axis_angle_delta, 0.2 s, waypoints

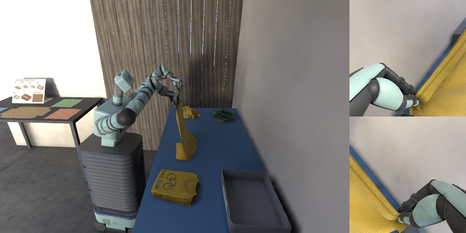R 522 -71 388, 26 7 -96, 93 23 27, 0, tips 11 33 105, 18 41 105, 2 42 106. L 483 245 388, 26 -3 -96, -96 9 -26, 0, tips 13 -31 105, 18 -42 106, 4 -40 105. Base. Camera 745 -1211 848, -19 89 -42, 98 20 -2

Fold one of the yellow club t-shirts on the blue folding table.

right position: -2.0 -0.4 5.0; rotation: 0.20 -0.95 0.24 2.1; thumb: 0.7 3.7 -2.3; index: -0.4 -2.5 -1.5; middle: 0.3 -1.4 -0.8
left position: -2.2 0.6 5.0; rotation: -0.01 -1.00 0.00 2.2; thumb: 0.5 -4.0 -2.4; index: -0.4 2.6 -1.6; middle: 0.0 1.2 -0.7
